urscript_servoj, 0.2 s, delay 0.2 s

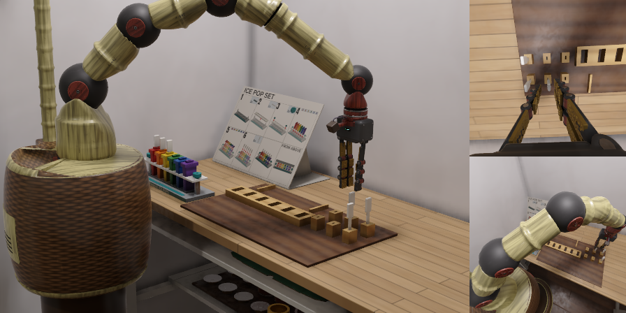R joints 27 43 16 68 1 53 -40, 681 -326 148, 0 1 -100, -23 97 1, 30. Torso joints 273. Base. Camera -406 -1923 767, 40 87 -28, 91 -42 0
servoj([0.4689, 0.7517, 0.2824, 1.1837, 0.0103, 0.9184, -0.7055])
rq_move(197)
set_torso([0.273])
set_base([0.000, 0.000, 0.0000])

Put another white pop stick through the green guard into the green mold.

servoj([0.4682, 0.7543, 0.2833, 1.1811, 0.0077, 0.9111, -0.7030])
set_base([0.000, 0.000, -0.0001])
